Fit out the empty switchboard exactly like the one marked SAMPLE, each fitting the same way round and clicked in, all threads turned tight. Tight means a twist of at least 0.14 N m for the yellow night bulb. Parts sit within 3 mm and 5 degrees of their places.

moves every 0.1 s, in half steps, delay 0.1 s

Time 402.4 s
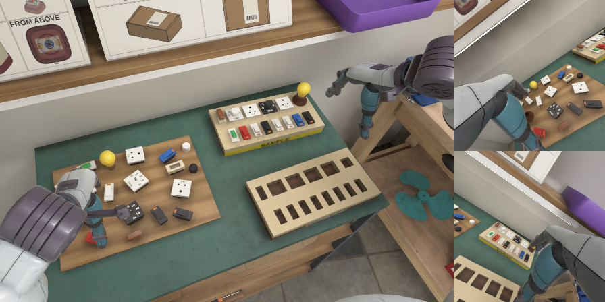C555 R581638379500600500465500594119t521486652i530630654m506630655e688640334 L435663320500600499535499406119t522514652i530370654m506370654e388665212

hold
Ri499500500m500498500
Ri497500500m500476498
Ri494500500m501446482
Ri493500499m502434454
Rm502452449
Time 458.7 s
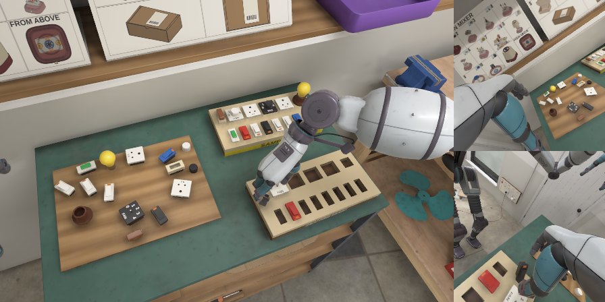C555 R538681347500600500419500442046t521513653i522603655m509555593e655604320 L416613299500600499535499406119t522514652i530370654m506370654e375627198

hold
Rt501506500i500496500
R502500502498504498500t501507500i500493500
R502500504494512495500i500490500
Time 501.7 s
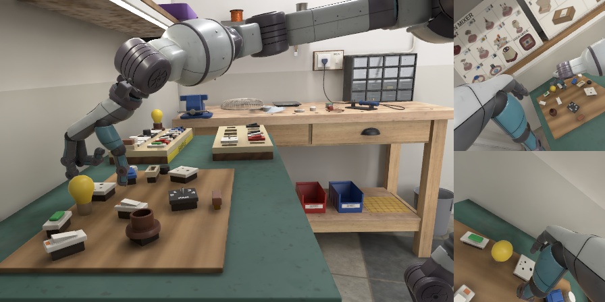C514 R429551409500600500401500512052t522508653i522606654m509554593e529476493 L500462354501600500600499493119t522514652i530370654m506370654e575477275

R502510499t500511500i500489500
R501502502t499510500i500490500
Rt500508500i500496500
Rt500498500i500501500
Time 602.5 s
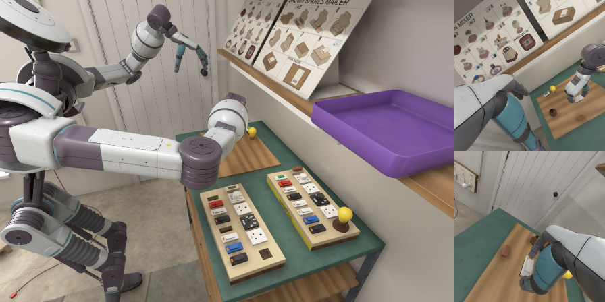C534 R493655514501600502472499596030t521523653i522591655m509556579e477599380 L452581557499600499404499471119t522514652i530370654m506370654e354596604

R479504369496452504500i502481496e486510420
R483502370496452504500t501518497i502482496e484506422
R487500368498452504500e482502426
R491502368498452504500t501517497e482498430
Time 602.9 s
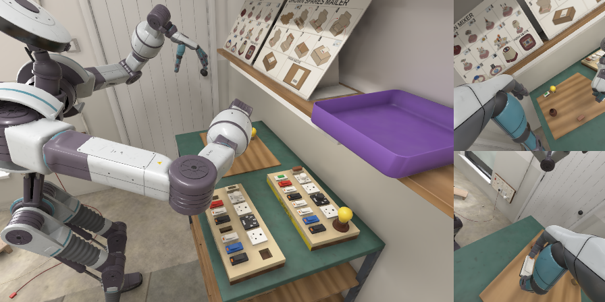C534 R488655486501600501441500580030t522523653i522591655m509556579e474601361 L452580557500600499404499471119t522514652i530370654m506370654e355596604

R495500368496452502500e480494433
R497502370496452502500e480492439
R501500370496452502500t501519497e479488441
R505502368496452504500e479486443
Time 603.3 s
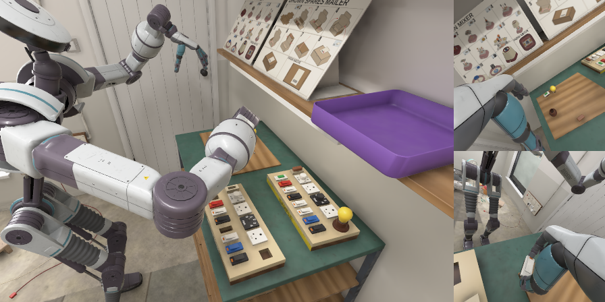C534 R487655461501600501419500559031t522522653i522591655m509556579e469600345 L452581557499600499404499471119t522514652i530370654m506370654e355596604

R509502368496452504500e479474445
R511502368496452502500e479472447
R513500368496452502500e475478447
R513502368496452502500e473484449
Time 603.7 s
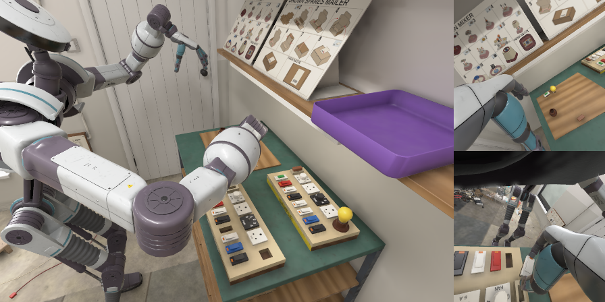C534 R489655430501600501403501523031t522522653i522591655m509556579e464596332 L452580557499600499404499471119t522514652i530370654m506370654e355596604

R517500370498454500500e471482449
R517508374496454500500e471478451
R517514380496456500500e475466455
R514520402496464500500e481468468
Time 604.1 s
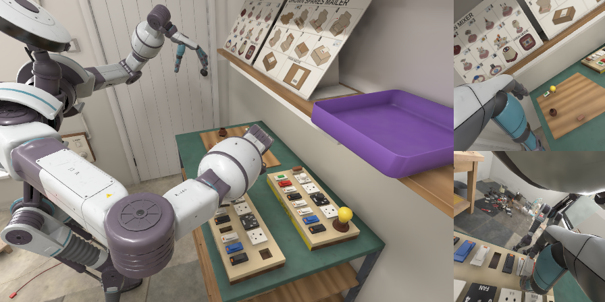C534 R491656405501600502400501493031t522522653i522591654m509556579e457592320 L452581557499600499404499471119t522514652i530370654m506370654e355596604

R510526428496474502500e487472478
R507522460498486502500e494480490
R502516482498494500500
R500508496
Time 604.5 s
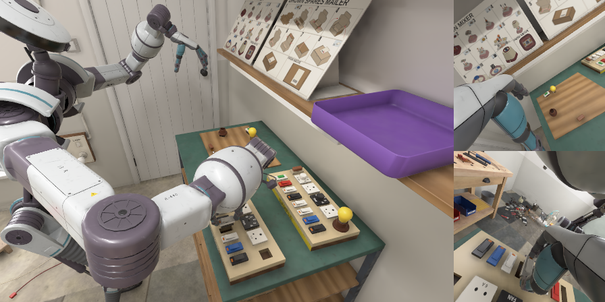C534 R494661386500600501405501469031t522522653i522591654m509556579e454586314 L452581557499600500404499471119t522514652i530370654m506370654e355596604

R500504500
hold
hold
hold
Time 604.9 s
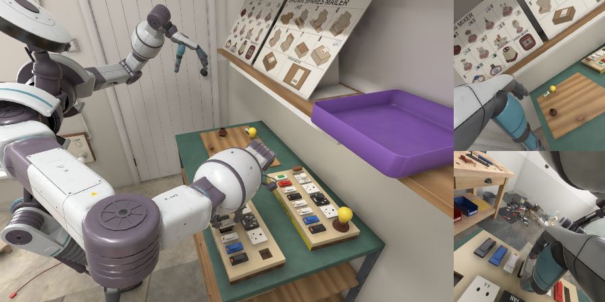C534 R494662385501600500405501468031t522522653i522591655m509556579e454586314 L452581557499600500404499471119t522514652i530370654m506370654e355596604

R500502502492500494500
R496504506478502483500e512490514
R494506508475504479500e517480520
R494508508478502483500e516478518
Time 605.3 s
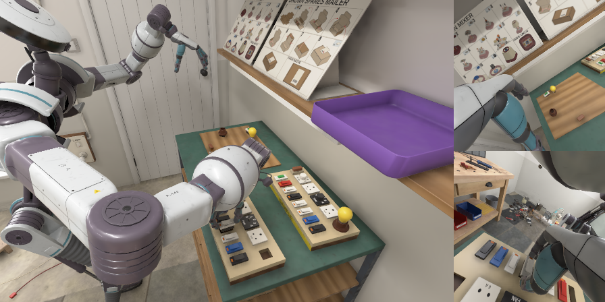C534 R494662385506600493405503469031t522522653i522591655m509556579e455585315 L452581557499600500404499471119t522514652i530370654m506370654e355596604

R496510506486500490500e512488514
R498508504
R496508502
R492506502
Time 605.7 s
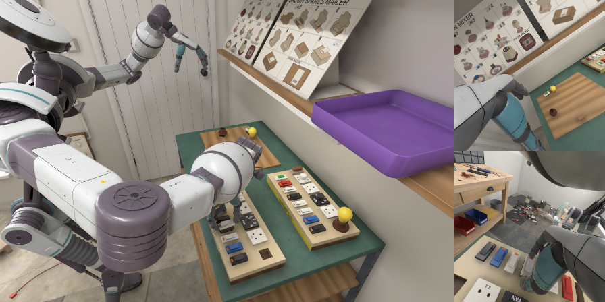C534 R493664387514597482405508469031t521522653i522591654m509556579e457583318 L452581557499600500404499471119t522514652i530370654m506370654e355596604

R492504504
R494502504
R498502502506500506500
R504506494518500514500
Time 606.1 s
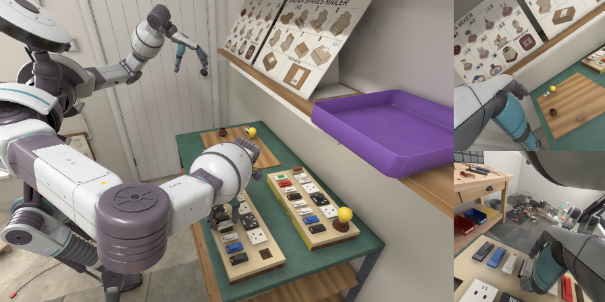C534 R492665387514598483405508469031t522522653i522590654m509556579e457583318 L452581557499600500404499471119t522514652i530370654m506370654e355596604

R508508488524500519500
R508510488522500517500t502521496i503481496
R506512490516500512500
R506512494510500506500
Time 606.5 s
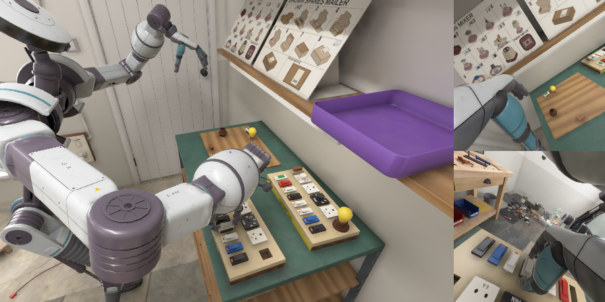C534 R493666386502600497405502470031t522522653i522590654m509556579e455585315 L452580557499600500404499471119t522514652i530370654m506370654e355596604

R504512496504500502500
hold
Rt502521496i503479496
hold
hold
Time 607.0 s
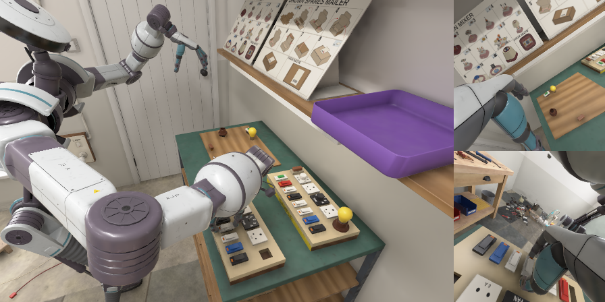C534 R494667386500600500405501470030t522523653i522591654m509556579e454586315 L452581557499600500404499471119t522514652i530370654m506370654e355596604

Rt501514498i502486498
R502504498t500503500i500497500
Rt500499500i500501500
R500502498
R500500500t500499500
R500494500i500501500
R500474500t501496500i500503500e500484498
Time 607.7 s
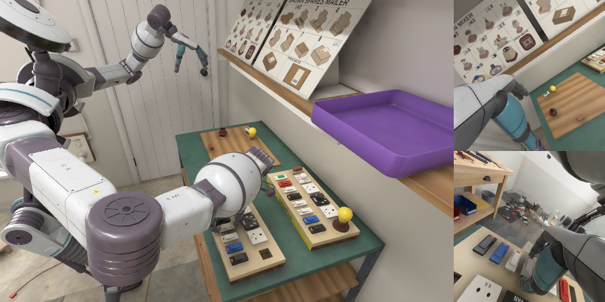C534 R494667385501600500405501470034t521520653i522593655m509556579e454586314 L452581557499600500404499471119t522514652i530370654m506370654e355596604

R502454500t501493500i500508500m500499505e498476496
R504450500500500498500t500491500i500510500m500500507
R508462502502500492500t500495500m500500507
R528482511507498476500m500500507
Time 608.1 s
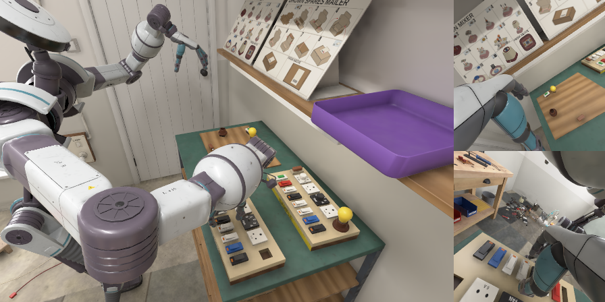C534 R494658385502600500405502470045t522513653i522602655m509555584e454582314 L452580557499600500404499471119t522514652i530370654m506370654e355596604

R546496517513498462500m500499506
R544504515513498466500t499500500m500499506
R530504511509498474500
R516514506
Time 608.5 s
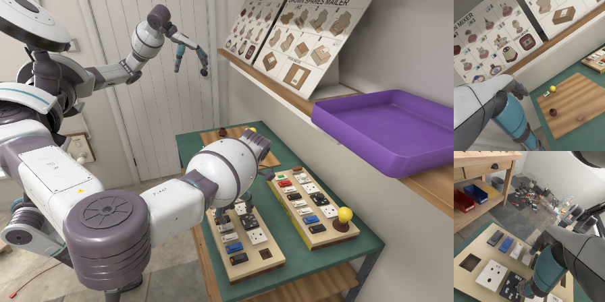C534 R503657389524597508408525469047t522512653i522604655m509554592e451581310 L452581557499600500404499471119t522514652i530370654m506370654e355596604

R504522502e498500498
R500526500
R500524500i499502500
R500528500502500498500
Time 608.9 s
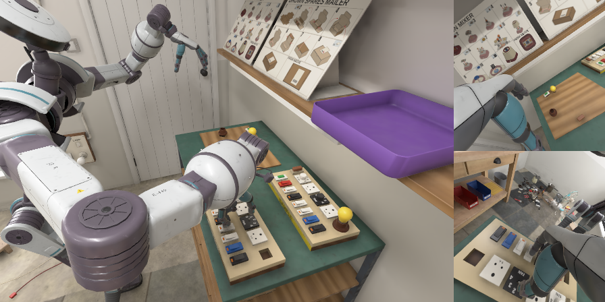C534 R504660389527596508409528469045t521512653i522600654m509554593e451581310 L452580557499600500404499471119t522514652i530370654m506370654e354595604

R502530502i498506501
Ri498508501
Ri498510501
Ri498513501
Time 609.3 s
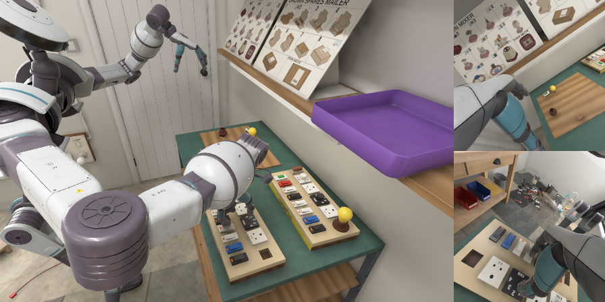C534 R504660389526596508409527469043t521512653i522596654m509554593e451582311 L451581557499600500404499471119t522514652i530370654m506370654e354596604

Ri498514501
Ri498516500
R504528500i498517500
R504532500i498519500
R502534500i498520500
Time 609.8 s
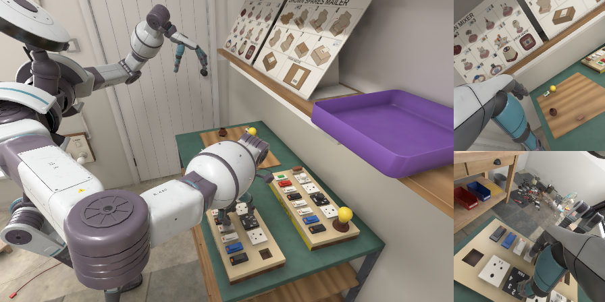C534 R504660389526596508409527469043t521512653i522597654m509554593e452582311 L451581557499600499404499471119t522514652i530370654m506370654e354596604

R502536500i498521499
Ri498523499
Ri498524499
Ri498526499
Ri497527498
Ri497528498
R502528498i497529497
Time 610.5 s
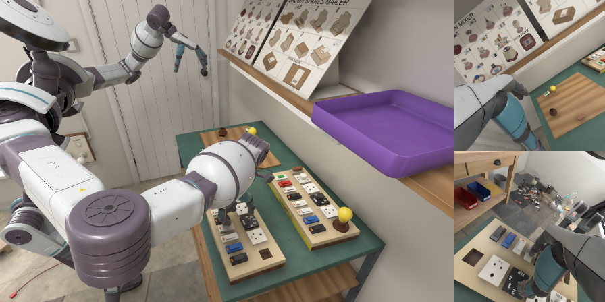C534 R504660389526596508409527469043t521512653i522597654m509554593e452582311 L451581557499600499404499471119t522514652i530370654m506370654e354596604

R502516498t500499500i497532497
R500504498i497532496
R496494498i497532496
R490490498502500498500i498529495
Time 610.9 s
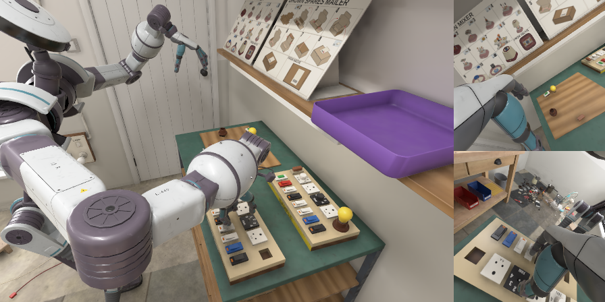C534 R506660390527596508409528469047t521512653i522603655m509554593e452582311 L452581557499600499404499471119t522514652i530370654m506370654e354596604

R490496496500500500500
R486500494498502508500i500496500
R476500491493502522500i501479504e508496508
R468502489491500530500i502477504e514498516
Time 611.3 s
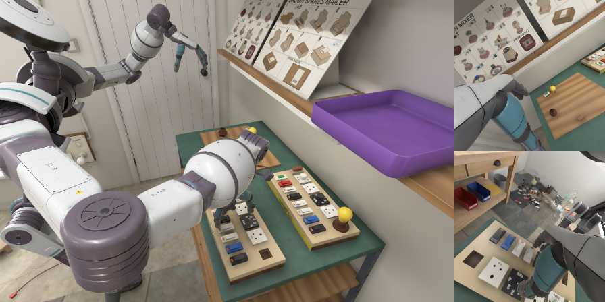C534 R503658388525597508408526469060t521511653i519630651m509554593e451581310 L452580557500600500404499471119t522514652i530370654m506370654e355596604

R466500487489500532500i502484502e516502518
R470500487491500528500
R482502494494500518500i500497500
R494502498
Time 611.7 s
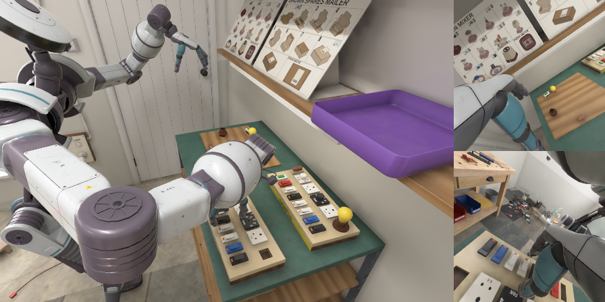C534 R495658386504600501405504468049t521511653i521606655m509554593e454581313 L452581557499600500404499471119t522514652i530370654m506370654e355596604

hold
hold
R500502500
hold
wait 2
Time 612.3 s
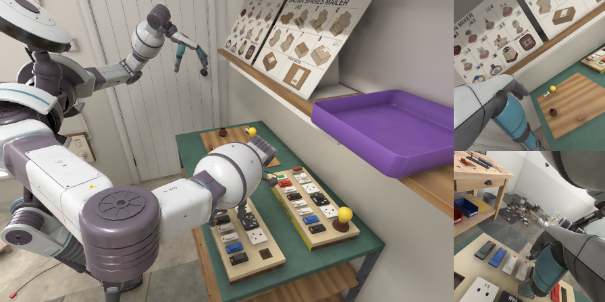C534 R495658385501600500405501468048t521511653i521605655m509554593e454582314 L452580557499600500404499471119t522514652i530370654m506370654e355596604

R500496500t500499500
R500492500
R502492502502500498500
R508494504502500492500
R526498511509500476500
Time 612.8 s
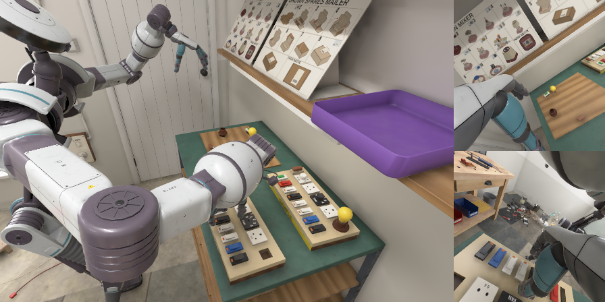C534 R495657386501600501405502468049t521511653i521605655m509554593e454581314 L452580557499600500404499471119t522514652i530370654m506370654e355596604

R542502517513500462500
R540504515513500464500
R528506511509500474500
R514514504e494496494
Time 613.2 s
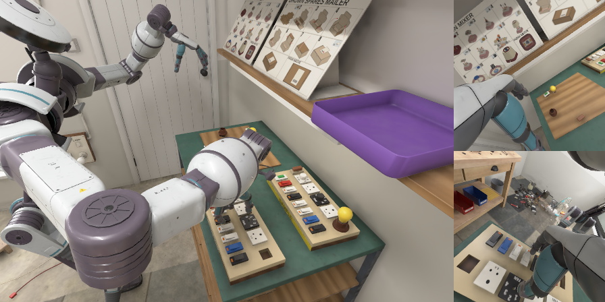C534 R502657388520598507407521469049t521510653i521605655m509554593e451581310 L452581557499600499404499471119t522514652i530370654m506370654e355596604

R504522502502500496500
R502524500
R500526500
R500524500i500503500
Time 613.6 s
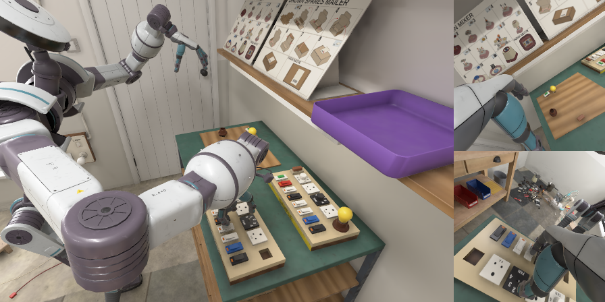C534 R505660390528596509409529470048t521510653i521603655m509554593e451581310 L452581557499600500404499471119t522514652i530370654m506370654e354596604

R502524500i500504500
R504524500
Ri500507501
Ri500508501
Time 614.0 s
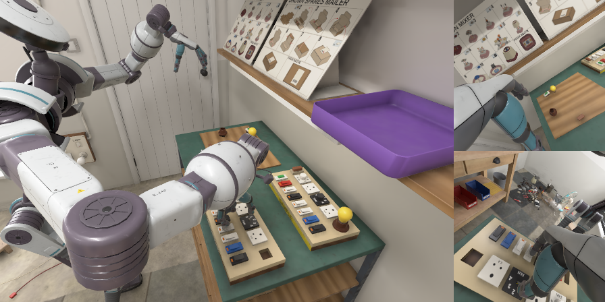C534 R504661389526596509409527469047t521510653i521601654m509554593e451582311 L451580557499600500404499471119t522514652i530370654m506370654e354596604

Ri500509501
Rt500501500
R506514498t500498500i500513500
R504506498i500514500
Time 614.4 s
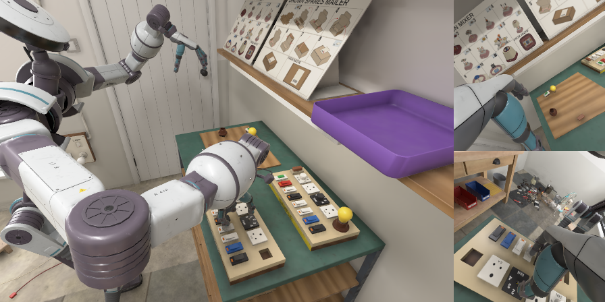C534 R504661390525596508409527469047t521511653i522601655m509554593e452582311 L451581557499600499404499471119t522514652i530370654m506370654e354596604

R502498500i500515499
R498488506502502496500i500514499
R491478528502508498500i499513499
R487470554500516500500i499503499e519488522
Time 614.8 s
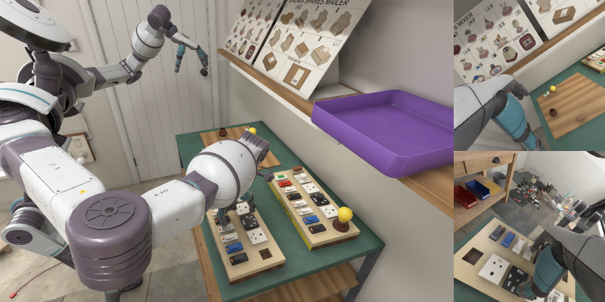C534 R504659391527596509409528471056t521509653i522615654m509554593e451582311 L452581557499600500404499471119t522514652i530370654m506370654e355596604

R482478586498526504500i500493500e537492547
R479492610498534506500i500491501e546502563
R475500623500538508500i500493501e548510571
R473502627502540508500e546512575
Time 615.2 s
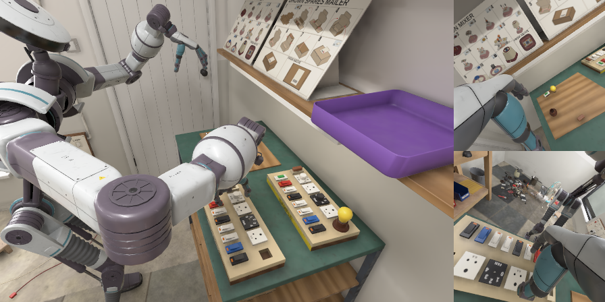C534 R501655407526597503404526487054t521508653i521611654m509554593e458580320 L452580557499600500404499471119t522514652i530370654m506370654e355596604

R471500627502540508500e542512577
R471500627504540510500e538512577
R471500627504540508500e534514575
R473502627504540508500e530514573
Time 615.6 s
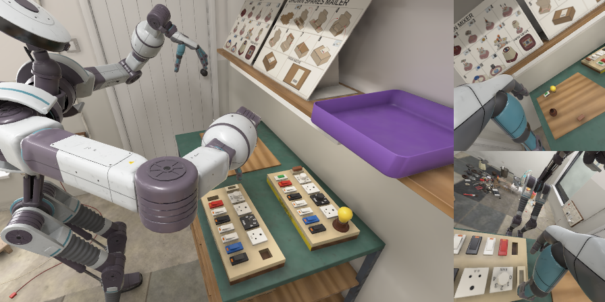C534 R494655437519598496404519520052t521508653i521607655m509554593e468583337 L452580557499600500404499471119t522514652i530370654m506370654e355595604

R471502627506540508500e526514571
R473500627506540506500e522514569
R471500625508540506500e520516569
R471500625508540506500e516514566
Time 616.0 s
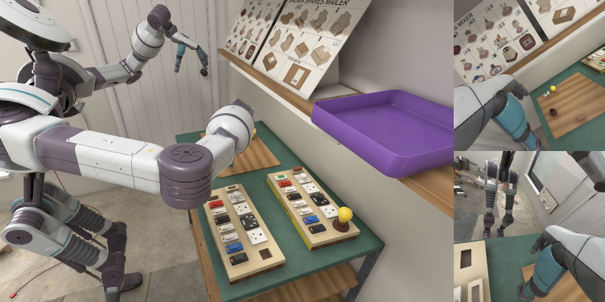C534 R488655461512599493412514544052t521508653i521607655m509554593e474585353 L452581557499600500404499471119t522514652i530370654m506370654e355596604

R473502625508540506500e514512566
R473500627510540504500e512510568
R473504627510540504500e510512568
R471506625510540504500e506510568
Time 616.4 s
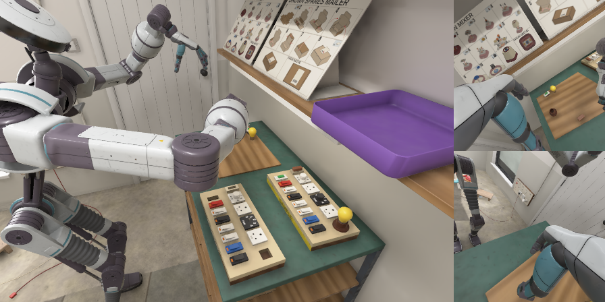C534 R481655491505600494431508572052t521508653i521607655m509554593e478587369 L452581557499600500404499471119t522514652i530370654m506370654e355596604

R471518621510538502500e504512568
R475526615510536502500e502512566
R478534591508530502500
R486534566508522500500
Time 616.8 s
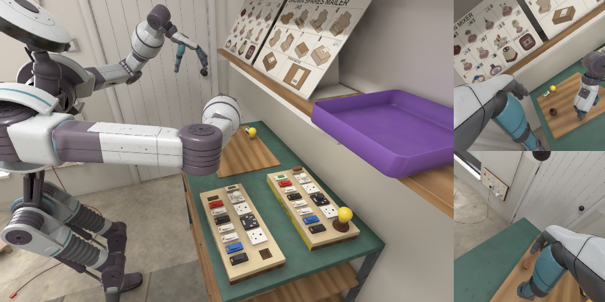C534 R475659517500600498452502588052t521508653i521607655m509554593e479589385 L452581557499600500404499471119t522514652i530370654m506370654e355596604

R493528536506514498500
R496522514
R500512502
R500506500502500500500
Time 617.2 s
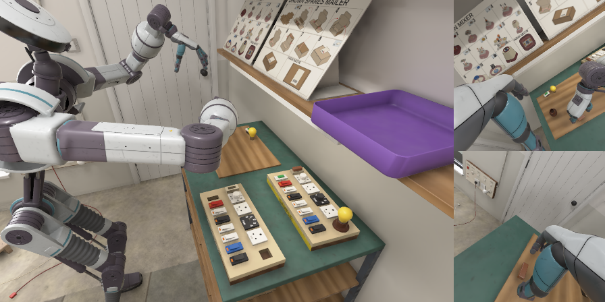C534 R473664524500600500460500592052t521508653i521607655m509554593e478592391 L452580557499600500404499471119t522514652i530370654m506370654e355596604

R502502500
hold
hold
hold
R502518500t500502500i500499500
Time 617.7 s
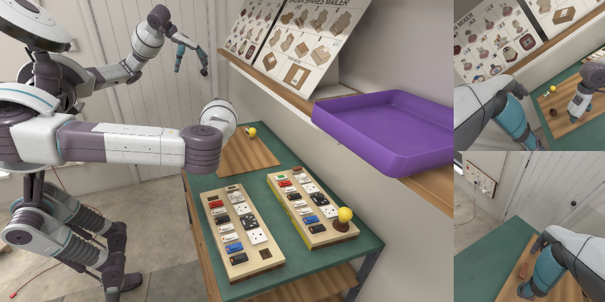C534 R473665524500600501460499592052t521508653i521607655m509554593e478593391 L452581557499600500404499471119t522514652i530370654m506370654e355596604

R504534500t500506500i500495500e498514504
R502538500t500509500i500492500
R504528502t500511500i500490500
R502520500t500510500i500490500
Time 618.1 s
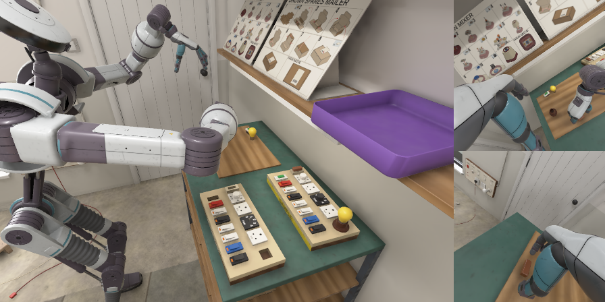C534 R474670524500600501460499592045t521513653i521603655m509554593e478595392 L452581557499600500404499471119t522514652i530370654m506370654e355596604

R500510500t500510500i501490500
Rt500509500i501489500
Rt500509500i501493500
Rt500503500i500494500
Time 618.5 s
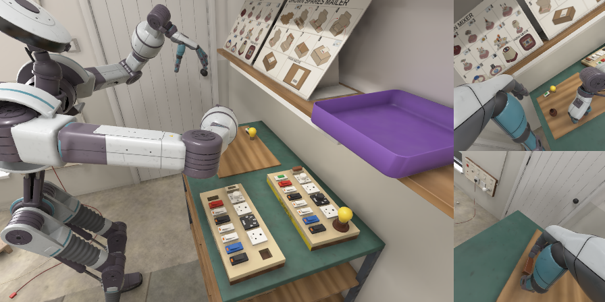C534 R474673524500600501460499592026t521526653i522590655m509554593e478597392 L452581557499600500404499471119t522514652i530370654m506370654e355596604

Rt501502499i501493499
Rt502513497i503482496m500500497
Rt502525493i504474492m500499496
Rt502526493i504475492m500499496
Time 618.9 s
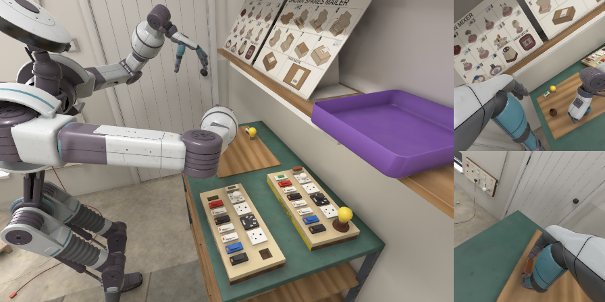C534 R474673524500600501460499592022t521527653i523585655m509554592e478597392 L452581557499600500404499471119t522514652i530370654m506370654e355596604

R500498500t503527493i504475492m500500496
R500488498500502498500m500500496
R502476492500506498500t503525494i504475493m500500496
R509456472500514500500t502524494i503477493m500500496e505462462
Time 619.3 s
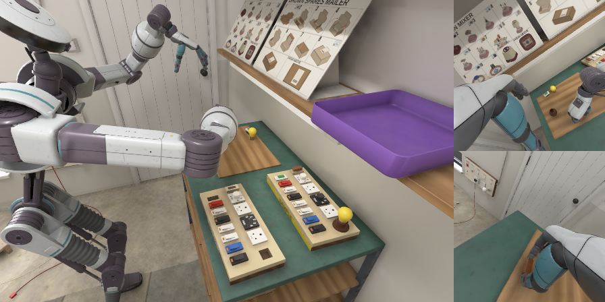C534 R474672524501600501460500592020t521528653i523584655m509554587e478596392 L452581557499600500404499471119t522514652i530370654m506370654e355596604

R515440450500526502500t502522495i503478494m500500496e506444434
R524430421502542500500t502521495i502479494m500500496e502430402
R531434397500554500500i503480495m500501497e495428380
R535444383500560502500t502520496i503481495m500501498e483434372
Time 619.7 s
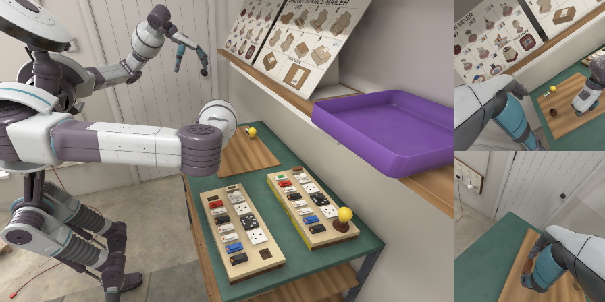C534 R477661514501600501479499598020t521528653i523584655m509554582e479585378 L452581557499600499404499471119t522514652i530370654m506370654e354596604

R535462379500562502500t502519496m500502498
R537482379500564500500
R535496379500566500500t502518496i502482495
R537500379500566502500e459504393
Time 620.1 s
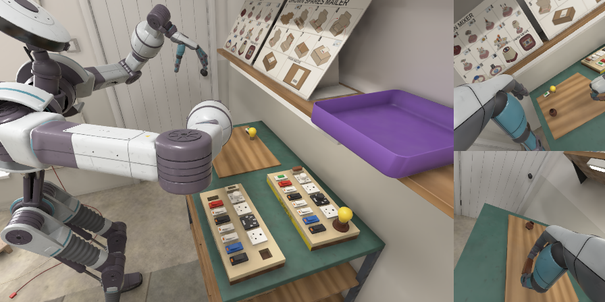C534 R484652491501600501519499598021t521528653i523585655m509556579e474575351 L452580557499600499404499471119t522514652i530370654m506370654e354596604

R537500379498564502500t502517497i502483496e456506401
R537502377498564500500e454510411
R537504379498564500500e454510419
R535508383498564500500e458508433
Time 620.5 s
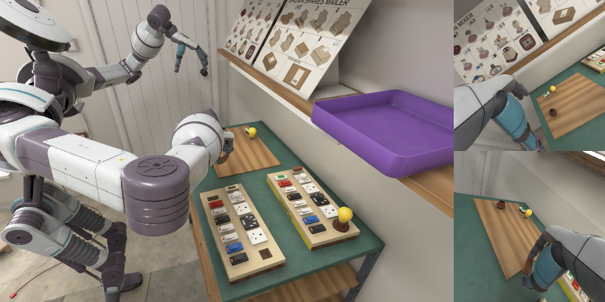C534 R492652462500600502567498574022t521528653i523585655m509556579e464577328 L452581557499600499404499471119t522514652i530370654m506370654e354596604

R535514391498560500500e461510443
R528522411496548500500t502515497i502484496e471512459
R520528436496534500500i502485497e483514478
R511524466496518500500t502514497
